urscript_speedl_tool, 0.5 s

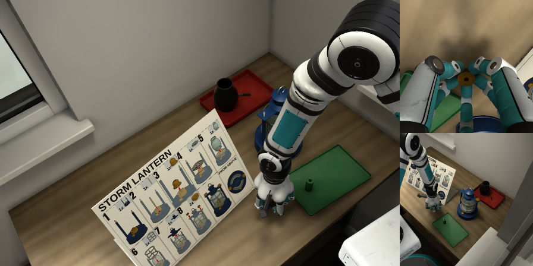R 92 1021 525, 0 100 0, -25 0 97, 21, tips 0 -19 146, 17 -6 146, 11 15 146, -11 15 146, -17 -5 146. Base. Camera 1065, -9 78 61, 99 12 0

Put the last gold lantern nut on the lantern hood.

speedl(in_tool([-0.021, 0.075, -0.178, 0.00, 0.00, -1.51]), a=5)
rq_move(244)
set_thumb([0.000, 0.000, 0.000])
set_index([0.000, 0.000, 0.000])
set_middle([0.000, 0.000, 0.000])
set_ring([-0.002, -0.001, 0.002])
set_little([0.000, 0.000, 0.000])
set_base([0.000, 0.000, 0.000])
